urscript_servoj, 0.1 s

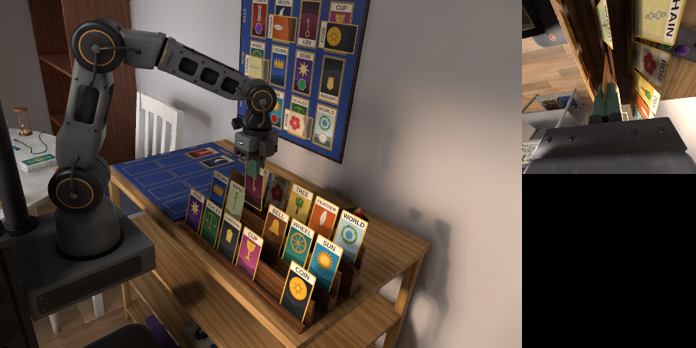R joints 32 8 105 0 67 58, 404 -212 235, 0 0 -100, 100 0 0, 0. Torso joints 432. Base. Camera -162 -832 635, 62 65 -44, 75 -66 6
servoj([0.5513, 0.1406, 1.8317, 0.0002, 1.1677, 1.0148])
rq_move(255)
set_torso([0.432])
set_base([0.000, 0.000, 0.0000])

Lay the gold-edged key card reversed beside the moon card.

servoj([0.5012, 0.1206, 1.7271, -0.0083, 1.3027, 0.9931])
set_base([0.000, 0.000, -0.0006])
